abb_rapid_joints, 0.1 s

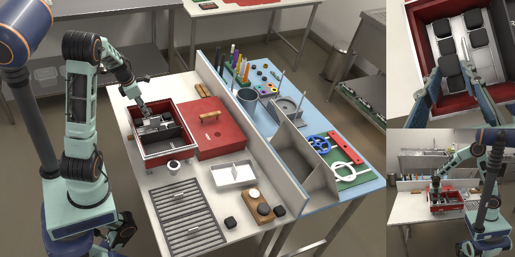R joints -61 21 1 115 -30 39 84, 331 376 948, 34 0 -94, 0 -100 0, 39. Torso joints 337. Base. Camera 68 -723 1940, 30 65 -70, 93 -37 6
MoveAbsJ [-60.5,20.7,1.0,114.8,-29.5,38.5,83.9], vmax, fine, tool0;
g_MoveTo 38.6;
Set_torso [337.0];
Set_base [0.0,0.0,0.0];

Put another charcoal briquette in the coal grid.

MoveAbsJ [-60.8,21.3,0.8,114.9,-29.9,37.9,84.5], vmax, fine, tool0;
g_MoveTo 29.4;
Set_base [0.1,0.1,0.0];
